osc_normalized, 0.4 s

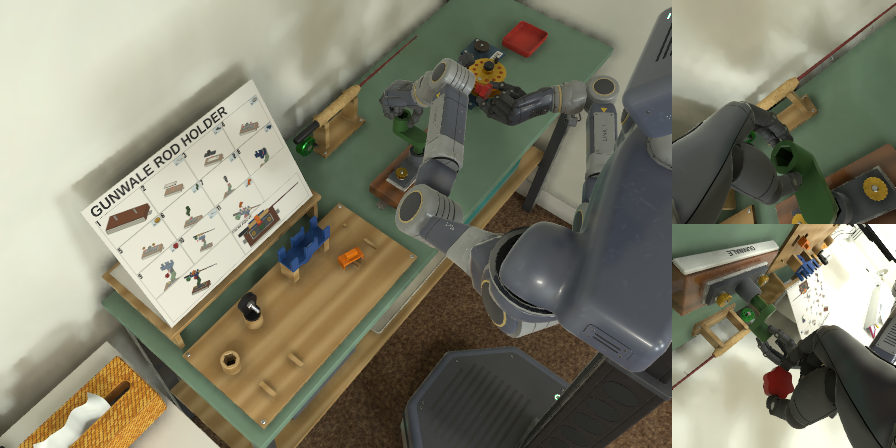R 430 -335 200, 100 0 0, 0 97 -26, 19, tips 15 23 124, 15 69 125, 6 45 63, -10 43 56, -22 42 51. L 561 -195 149, 2 -2 -100, -100 2 -2, 32, tips 15 -23 124, 24 -70 125, 6 -70 125, -10 -43 56, -22 -41 51. Base. Camera 22 683 1252, 35 -42 -83, -77 -64 0

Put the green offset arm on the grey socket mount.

[0.000, 0.000, 0.000, 0.000, 0.000, 0.000, 0.93, 0.000, 0.000, 0.000, 0.000, 0.000, 0.000, 0.000, 0.000, 0.000, 0.000, 0.000, 0.000, 0.000, 0.000, 0.000, 0.002, 0.000, -0.067, 0.000, 0.000, 0.000, 0.64, 0.000, 0.000, 0.000, 0.000, 0.000, 0.000, 0.000, 0.000, 0.000, 0.000, 0.000, 0.000, 0.000, 0.000, 0.000, 0.000, 0.000, 0.000]
